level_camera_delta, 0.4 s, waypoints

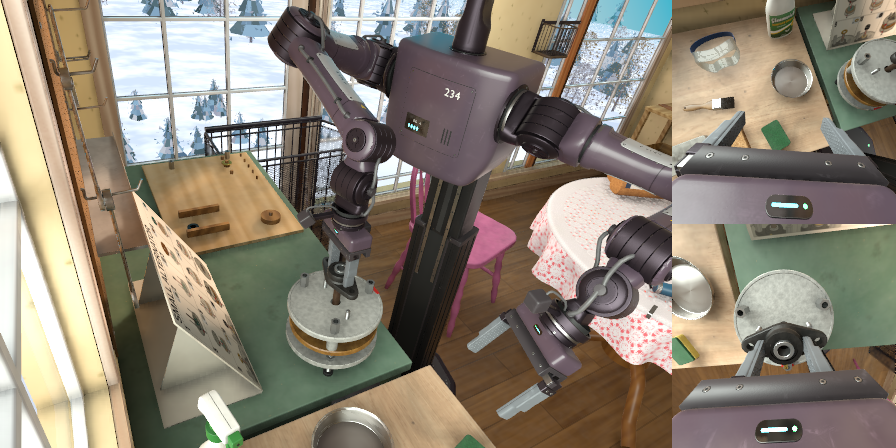R 77 618 721, 0 100 0, -47 0 88, 54. L 303 577 456, -56 83 -8, -13 0 99, 110. Base. Camera 836, 6 57 82, 99 -11 0

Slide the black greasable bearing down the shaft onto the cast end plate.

R500526500500500500490 L500500500 B500500500
